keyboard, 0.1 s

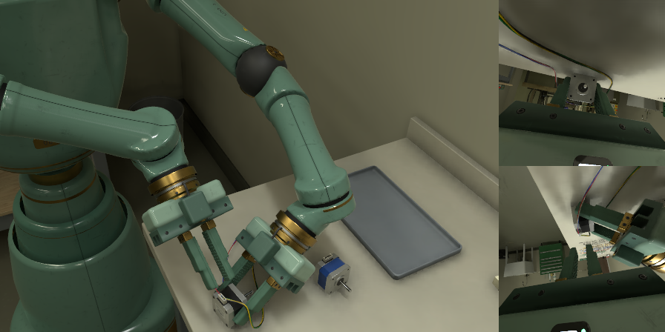R -37 572 462, 45 65 -62, 81 1 59, 17. L -19 641 466, -64 61 -47, 59 -1 -81, 41. Camera 661, 1 63 77, 100 -1 0

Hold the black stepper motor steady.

R> d1 f3 s1 L> x35
